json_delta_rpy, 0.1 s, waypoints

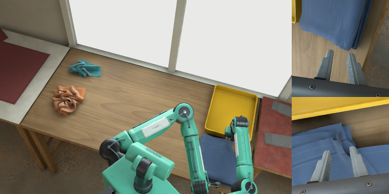R 731 -39 97, -2 0 -100, 52 -85 -1, 33. L 425 -66 130, 57 36 -74, -63 -38 -67, 25. Base. Camera -290 -355 1780, 41 43 -81, 75 -66 3

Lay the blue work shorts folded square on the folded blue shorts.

{"right": {"position": {"x": 0.7, "y": 0.4, "z": -3.3}, "rotation": {"roll": -0.2, "pitch": -0.3, "yaw": 0.2}}, "left": {"position": {"x": -0.2, "y": -0.3, "z": 0.1}}, "base": {"forward": -0.1, "left": -0.2, "turn_left": 0.0}}
